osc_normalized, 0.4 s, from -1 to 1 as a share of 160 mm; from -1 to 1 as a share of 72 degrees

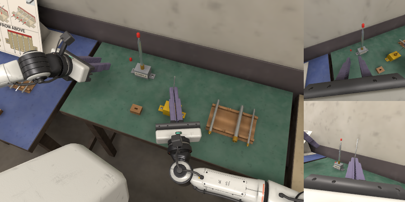R 557 -46 152, 94 35 0, 35 -94 0, 2. L 586 215 173, 67 -22 -71, -31 -95 0, 32. Camera 174 -123 797, 45 18 -87, 31 -95 -4

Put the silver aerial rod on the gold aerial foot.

[0.000, 0.003, -0.013, 0.000, 0.000, 0.000, 0.95, 0.000, 0.000, 0.000, 0.000, 0.000, 0.000, 0.50]
